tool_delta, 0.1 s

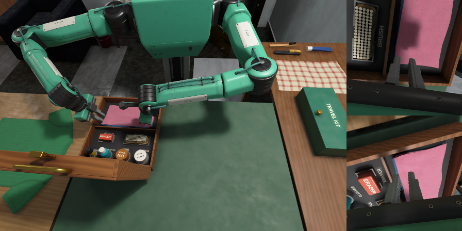R -380 692 469, 28 95 14, 10 -17 98, 16. L -165 689 449, -23 95 20, 10 -18 98, 16. Base. Camera 767, -5 83 56, 100 6 0

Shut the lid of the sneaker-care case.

R493505473 L507505473 B500500500
